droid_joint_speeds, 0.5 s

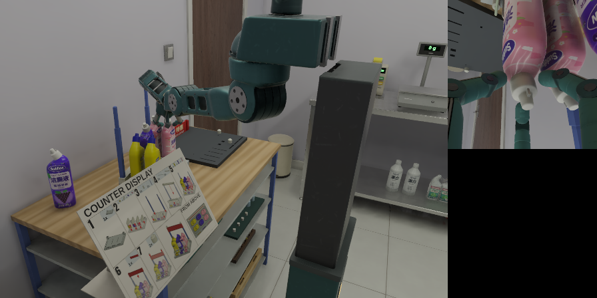R joints 27 69 31 -37 -99 -26, 634 -409 239, 39 -52 -76, 92 19 35, 43, tips 0 -29 152, 26 15 153, -25 15 152. Torso joints 734. Base. Camera -188 693 718, 41 -82 -41, -89 -46 2

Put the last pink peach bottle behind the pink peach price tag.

[-0.01, -0.02, 0.03, -0.02, -0.02, -0.02, 0.82, 0.000, 0.016, 0.000, -0.012, -0.009, 0.000, 0.013, -0.007, 0.000, 0.000, 0.000, 0.000, 0.000]
